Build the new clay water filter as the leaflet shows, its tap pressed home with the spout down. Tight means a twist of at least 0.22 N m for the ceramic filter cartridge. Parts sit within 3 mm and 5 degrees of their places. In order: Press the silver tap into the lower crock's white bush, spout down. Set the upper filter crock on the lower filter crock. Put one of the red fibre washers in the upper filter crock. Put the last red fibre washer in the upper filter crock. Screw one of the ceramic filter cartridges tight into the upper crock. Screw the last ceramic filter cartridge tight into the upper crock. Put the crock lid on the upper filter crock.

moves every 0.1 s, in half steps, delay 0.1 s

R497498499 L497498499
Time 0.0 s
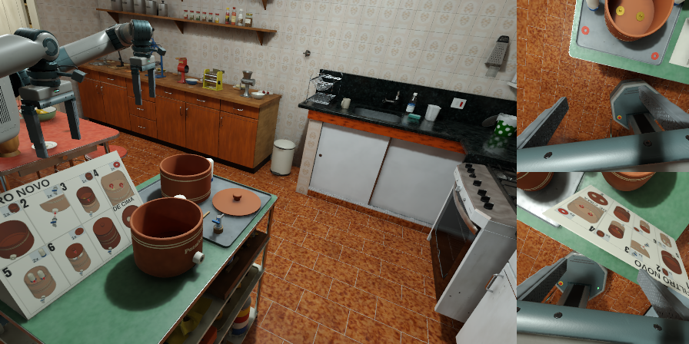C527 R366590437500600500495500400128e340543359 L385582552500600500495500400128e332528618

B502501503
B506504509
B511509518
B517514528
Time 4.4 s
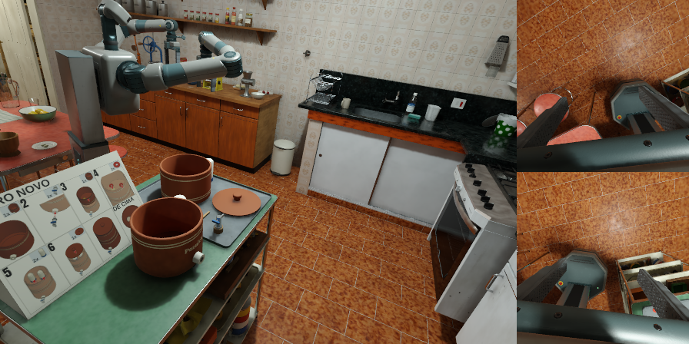C527 R428590675500600500571500429128e467543604 L355582766500600500571500429128e268528769

B545505462
B547505460
B549506459
B550506457
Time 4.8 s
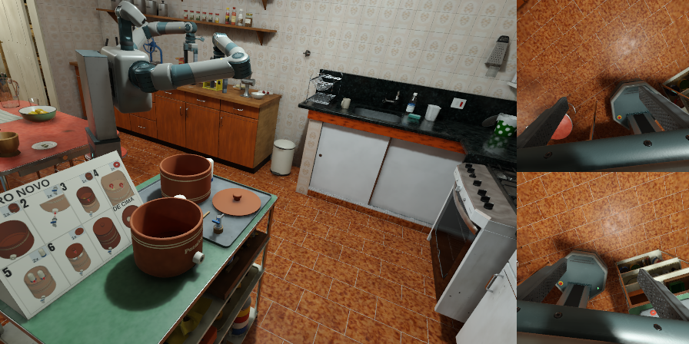C527 R446590676500600500562500421128e477543601 L385582775500600500562500421128e298528788

B552506456
B553505455
B555506454
B556506452
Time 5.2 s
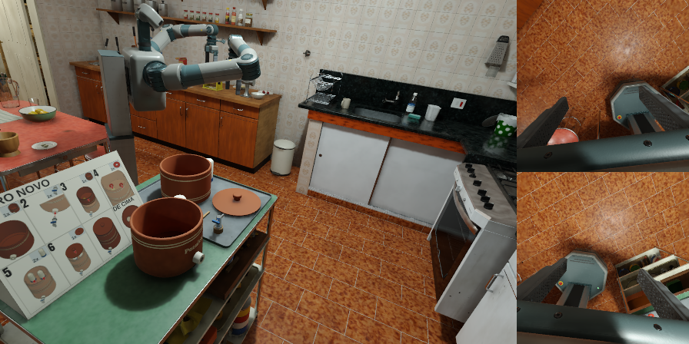C527 R468590675500600500551500414128e488543596 L420583782500600500551500414128e335528805

B557506451
B558506450
B559506450
B560506449
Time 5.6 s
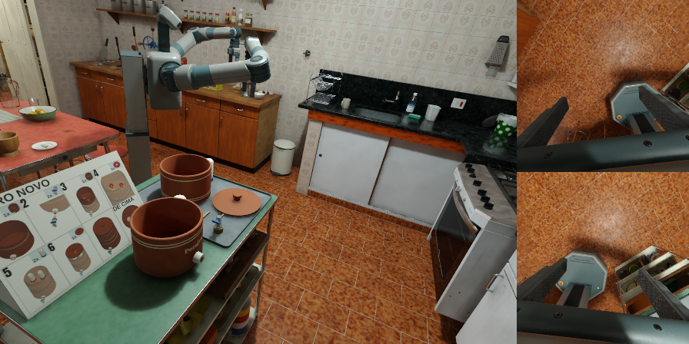C527 R491590670500600500537500407128e499543589 L460582783500600500537500407128e378528818

B561506449
B561507448
B561507448
B561506448
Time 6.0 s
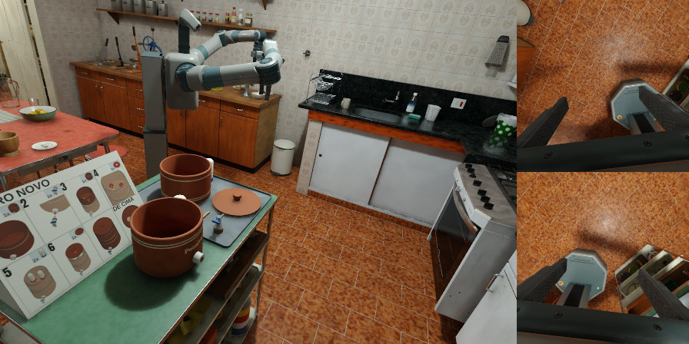C527 R514590662500600500523500403128e510543580 L501583777500600500523500403128e426528825

B562506448
B561506448
B561507448
B561506448
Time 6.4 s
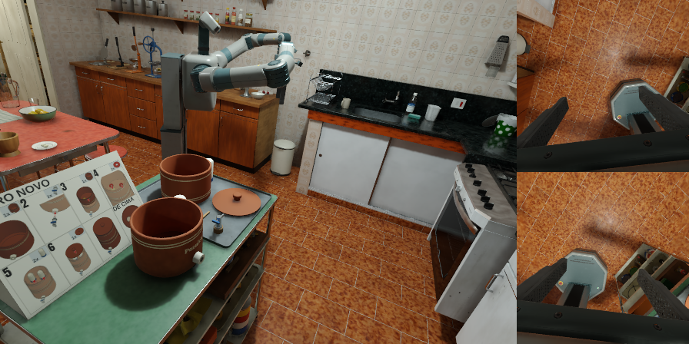C527 R536590649500600500507500400128e519543570 L541583766500600500507500400128e475528825

B561506449
B560506450
B559507450
B558506450
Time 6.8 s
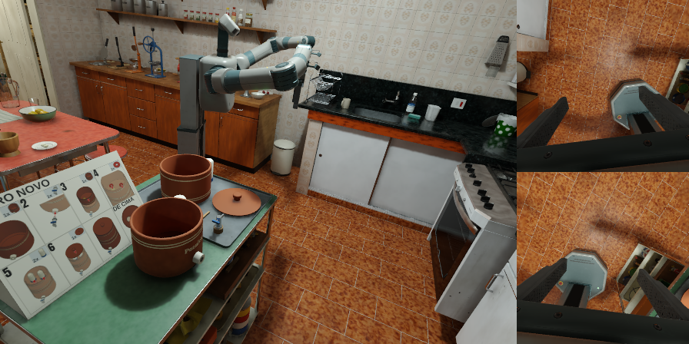C527 R556590634500600500492500400128e527543558 L578583749500600500492500400128e522528817

B557506451
B555506453
B554506454
B553506455
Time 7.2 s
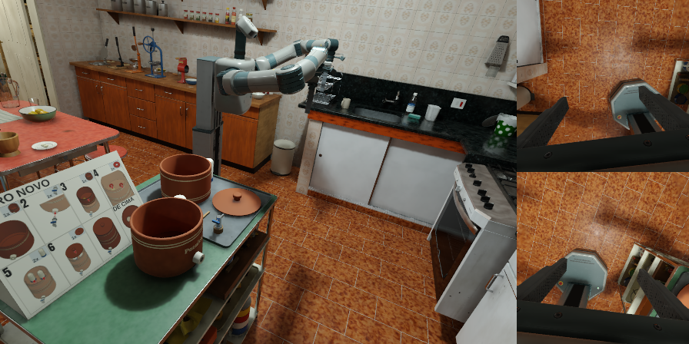C527 R572590617500600500477500403128e532543546 L611583727500600500477500403128e565528803

B552506456
B550505457
B549505459
B547505460
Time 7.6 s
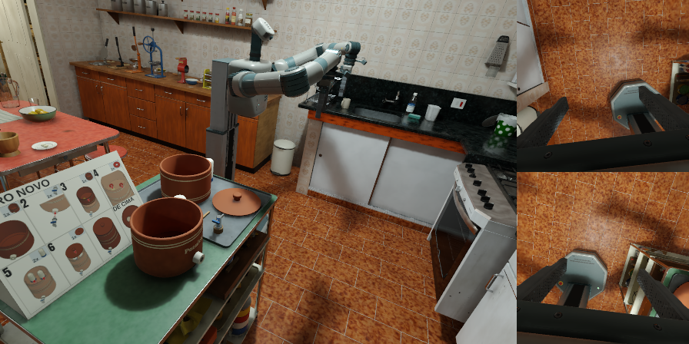C527 R584590600500600500465500406128e535543534 L637583704500600500465500406128e602528785

B544505462
B542505464
B540505466
B538505467
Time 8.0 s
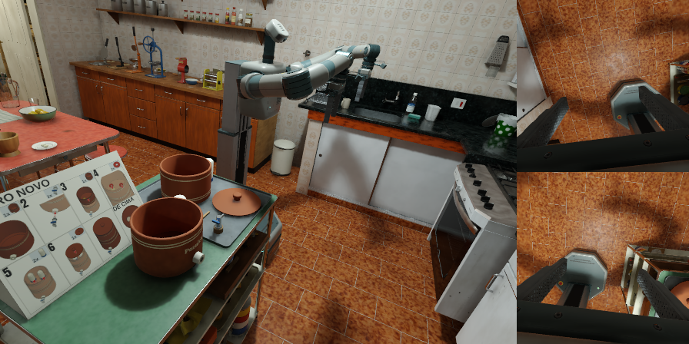C527 R592590584500600500454500411128e537543524 L657582681500600500454500411128e632528765

B536505470
B534504472
B531504474
B528504475
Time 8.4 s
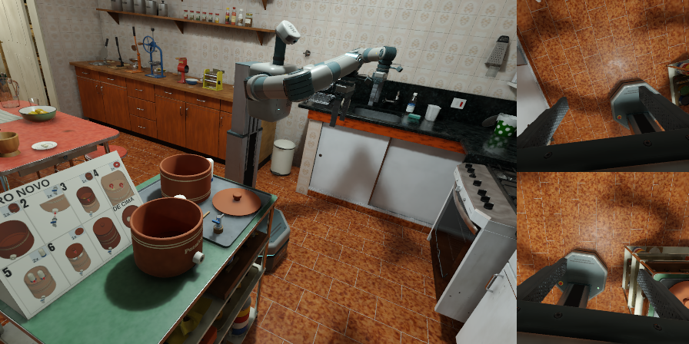C527 R598590571500600500447500415128e537543516 L671583662500600500447500415128e654528747

B526504478
B523503480
B520502483
B517502485
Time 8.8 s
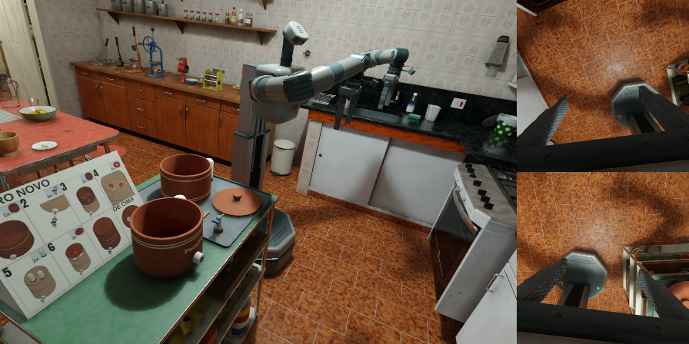C527 R601590561500600500441500419128e537543510 L680583647500600500441500419128e670528732

B515502487
B512502489
B510501492
B507501495
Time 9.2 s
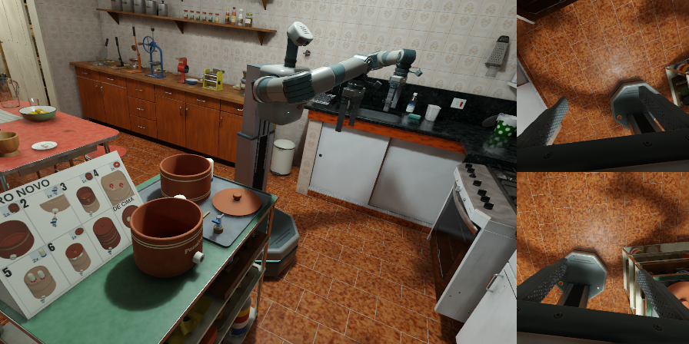C527 R602590555500600500438500421128e536543506 L684582638500600500438500421128e678528723

hold
hold
hold
hold
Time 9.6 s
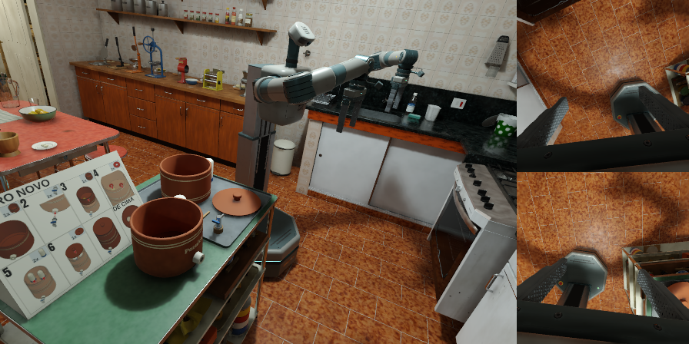C527 R603590554500600500438500422128e536543505 L685582637500600500438500422128e680528721

hold
hold
B501500499
B503502497
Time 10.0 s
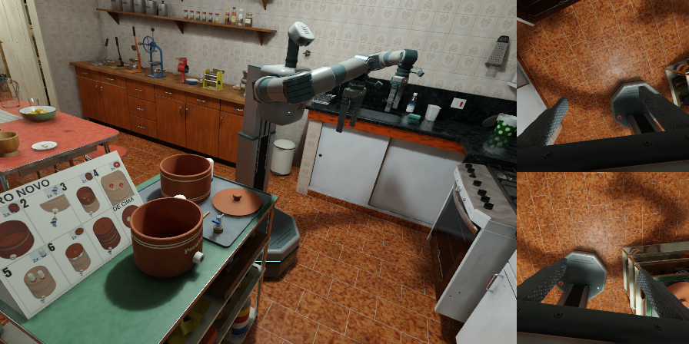C527 R603590554500600500438500422128e536543505 L685582637500600500438500422128e680528721

B505504493
R498498501 B509505488
B512507484
B516509480
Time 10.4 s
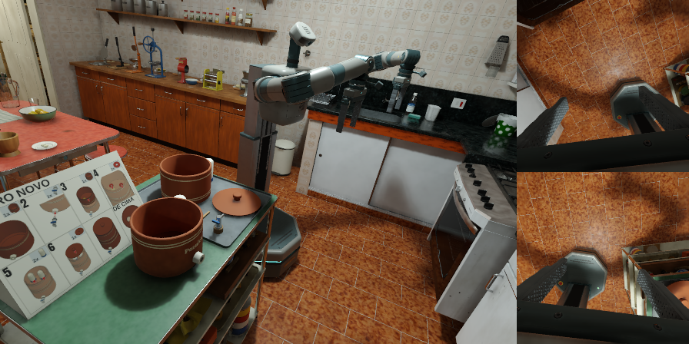C527 R603590552500600500436500423128e536543505 L687582633500600500436500423128e684528717

B519511476
B522512472
B524514468
B527516464
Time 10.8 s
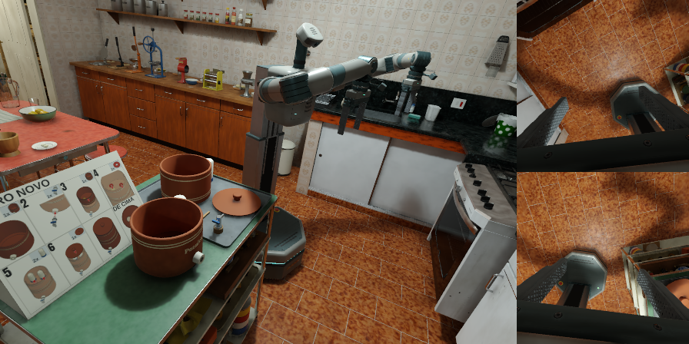C527 R604590545500600500430500428128e533543503 L694583619500600500430500428128e696528705

B531517460
L498498501 B534518457
B536520454
B539521450
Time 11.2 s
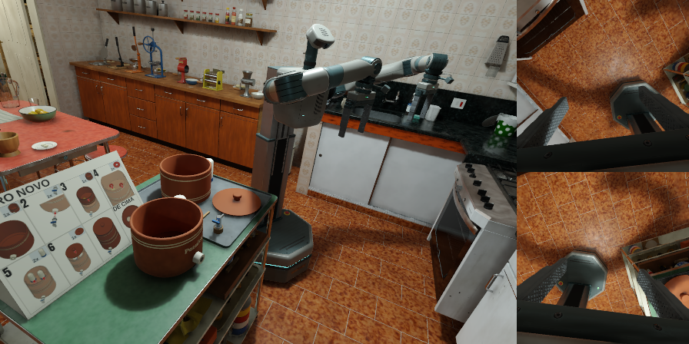C527 R604590534500600500422500438128e529543502 L703582597500600500422500438128e714528683

B542522446
B544524443
B546525441
B548526438
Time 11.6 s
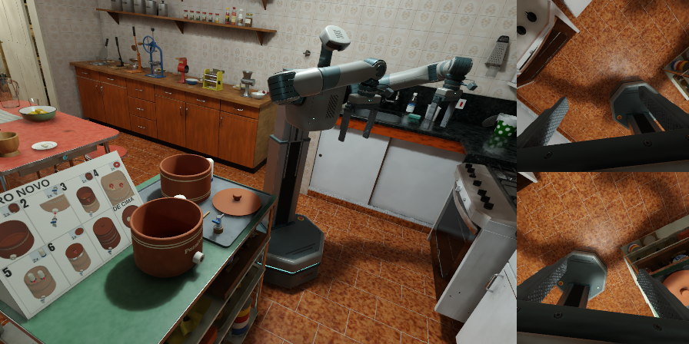C527 R602590520500600500413500451128e523543500 L710582565500600500413500451128e735528649

B551527435
B553528432
B555528431
B556529429
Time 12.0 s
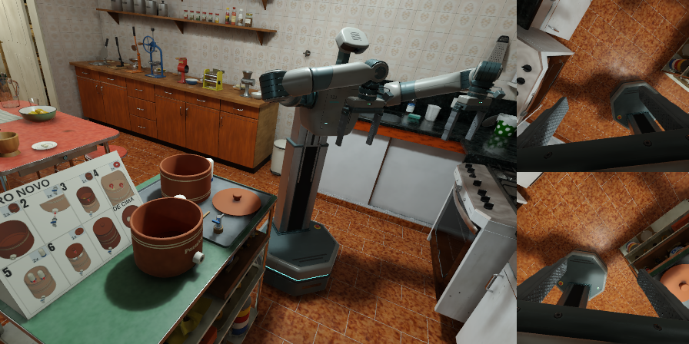C527 R597590503500600500405500469128e516543499 L712582526500600500405500469128e752528605

B557530427
B559530424
B560531423
B561531422
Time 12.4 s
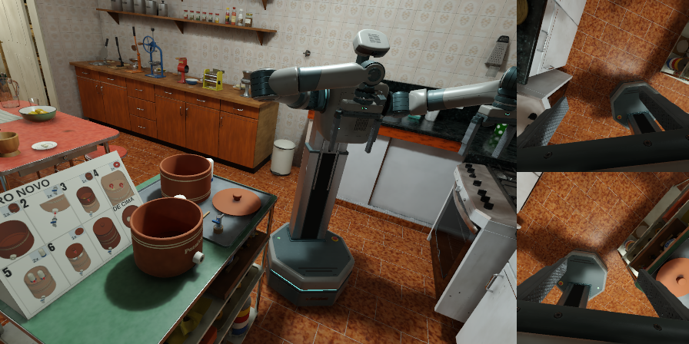C527 R588590486500600500400500491128e507543500 L704582483500600500400500491128e761528552

B562532421
B563532421
B563532420
B564532419
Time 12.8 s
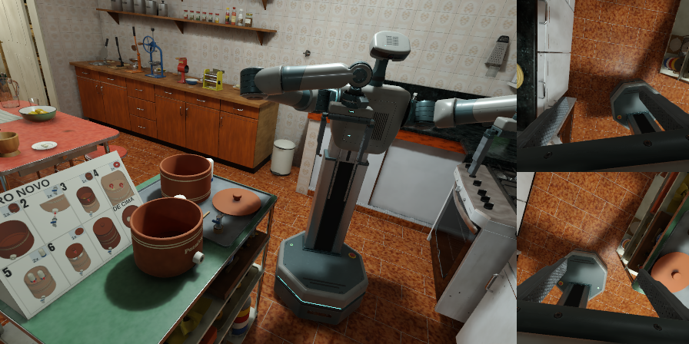C527 R573590471500600500401500515128e499543503 L686582440500600500401500515128e758528493

B564532419
B563532419
B563532420
B563533420
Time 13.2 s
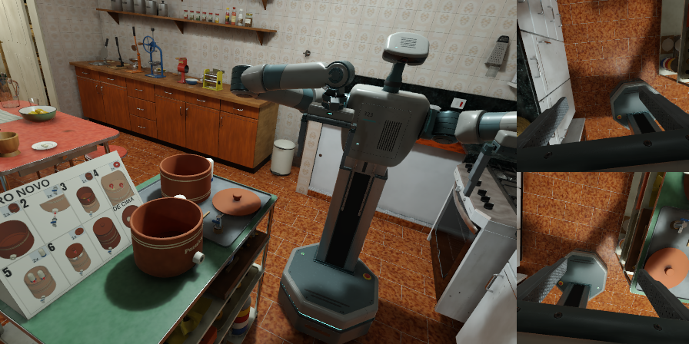C527 R555590459500600500408500539128e491543509 L657583402500600500408500539128e739528436

B562532421
B561531422
B561531423
B560531424
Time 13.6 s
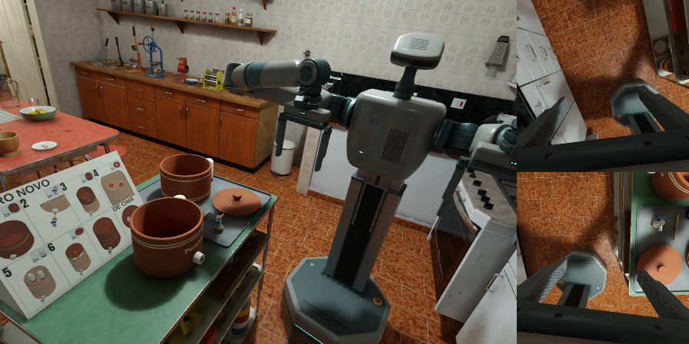C527 R536590451500600500419500559128e484543515 L621583372500600500419500559128e709528386

B558530426
B556529428
B555529429
B554528431
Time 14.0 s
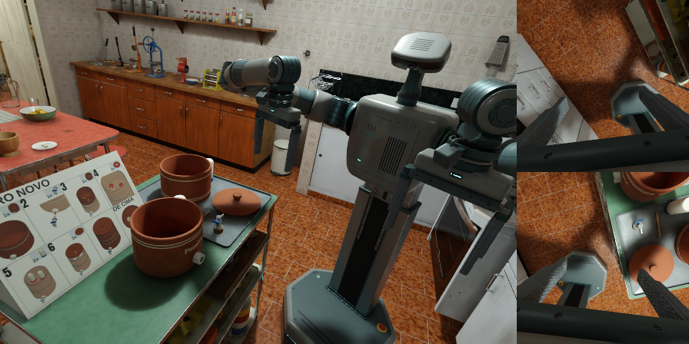C527 R516590449500600500434500576128e480543523 L582583353500600500434500576128e670528347

B552527434
B549526437
B547525440
B545524442
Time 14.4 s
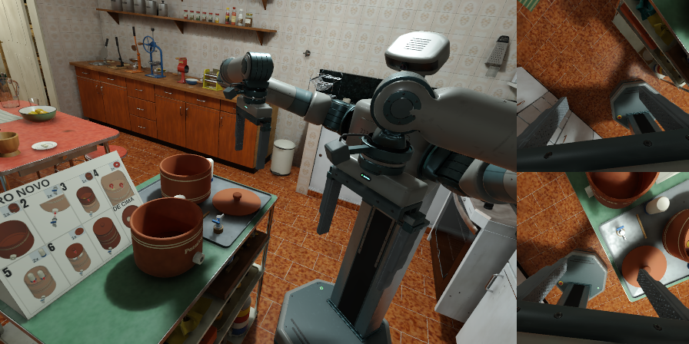C527 R498590451500600500451500587128e478543530 L544583344500600500451500587128e629528320

B543523445
B540522448
B537521452
B534519455
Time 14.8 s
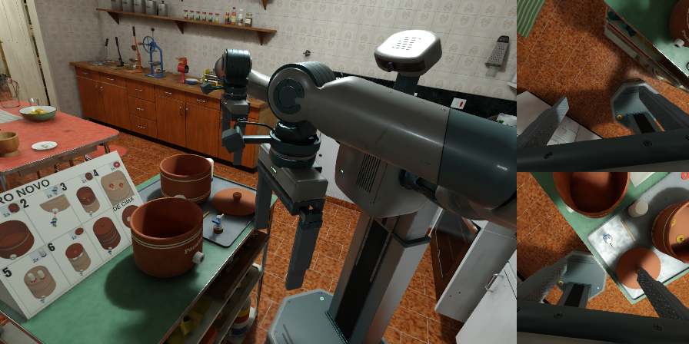C527 R484590455500600500465500594128e477543537 L512582342500600500465500594128e591528304

B532517459
B529516463
B526515466
B523513470
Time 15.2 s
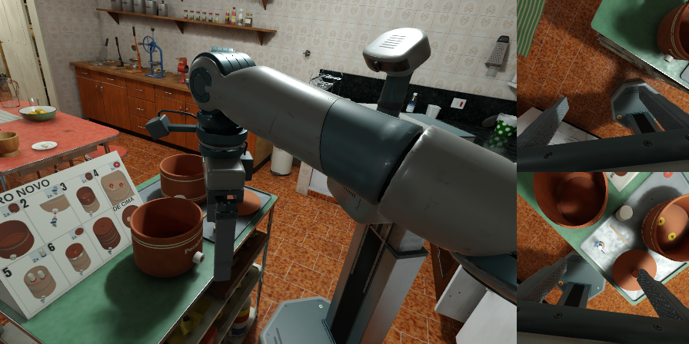C527 R475590460500600500477500597128e477543542 L489582344500600500477500597128e561528296

B520511474
B516510478
B513508482
B510506487
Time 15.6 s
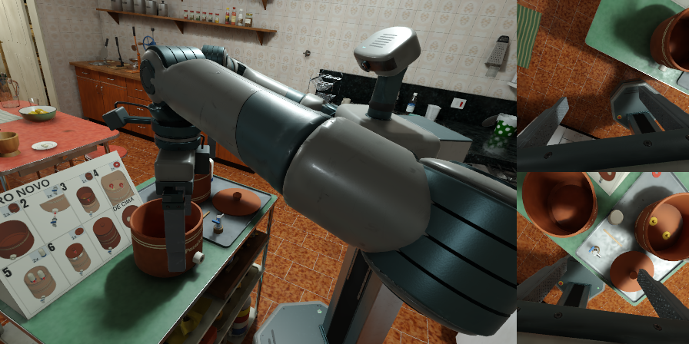C527 R469590463500600500484500599128e478543545 L474583347500600500484500599128e542528294

B507504491
B504503495
hold
hold
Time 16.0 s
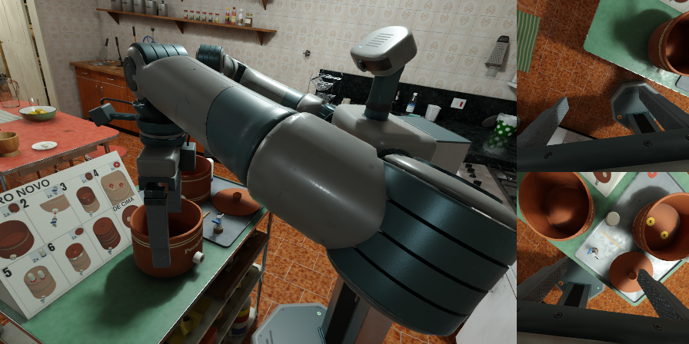C527 R467590464500600500487500599128e478543546 L470582347500600500486500599128e534528293

hold
hold
hold
R507500512500496500492e509490511 L506510525500496500500
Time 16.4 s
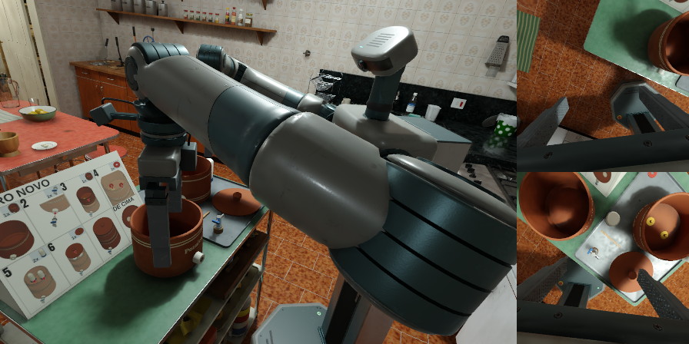C527 R467590464500600500486500599128e478543546 L470582347500600500486500599128e534528293

R518502524500492500478e519484526 L513522551497492499500
R528502541500484500500e527488542 L522536588497488499500
R536506553500476500482e529500550 L526548616496484500500
R543508565500466500500 L526558632497480499500
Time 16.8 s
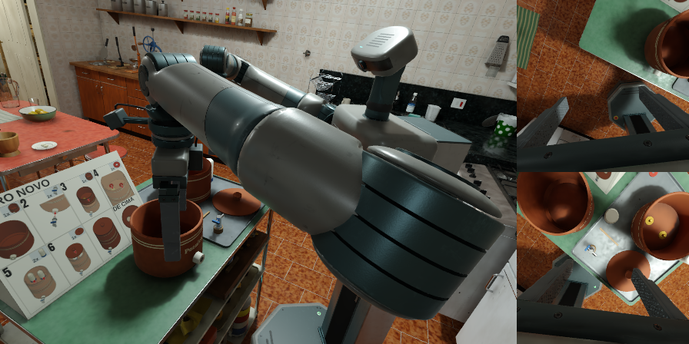C527 R470591468500600500481500598091e481541549 L472587356500600499482501598128e531527295

R548510573500456500481 L526564639497476499492
R551510577500450500500 L525568638499474498500e418488580
R553510580500444500481 L525570638499472498484e414488589
R553508580500442500500 L525572638500470500500e414494596
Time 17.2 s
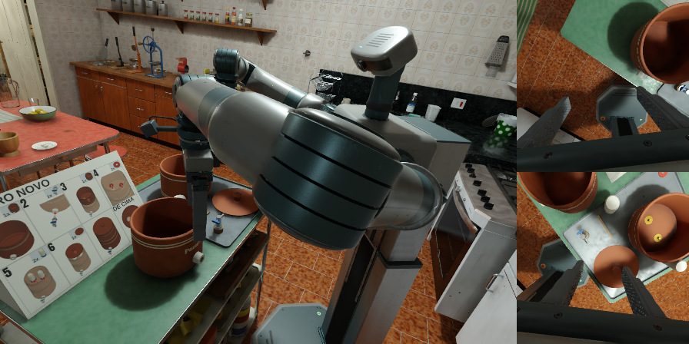C527 R478593480500600500457500590054e487544560 L476598379501600497468504595106e519525306

R554508579500440500486 L523572639503468501485e416500600
R554510579502440499500 L522572640506466501500
R553510578502442499500 L521572638508464502485
R552510576502446499500 L520574636508462502500
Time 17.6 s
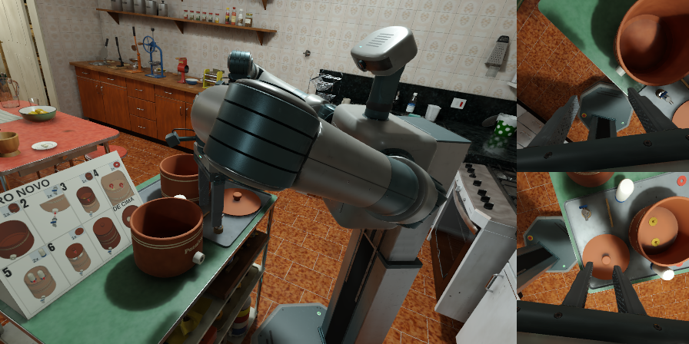C527 R487595494499600500428500570036e497549573 L480610403502600497451503587076e505524323

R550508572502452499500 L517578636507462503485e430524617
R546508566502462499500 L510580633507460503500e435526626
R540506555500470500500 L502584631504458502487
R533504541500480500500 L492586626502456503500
